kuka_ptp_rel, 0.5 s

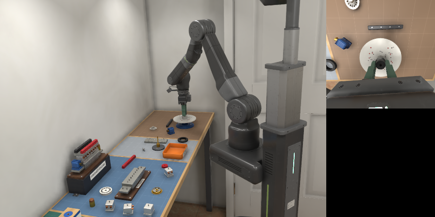R joints -7 42 90 0 48 142, 553 -5 83, 0 0 -100, 71 -71 1, 27. Torso joints 429. Camera -888 990 688, 82 -48 -31, -53 -85 -7

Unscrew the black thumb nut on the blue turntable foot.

PTP_REL {A1 0.15, A2 -0.10, A3 0.05, A4 0.32, A5 -0.23, A6 -59.88}
GRIP(0.0)
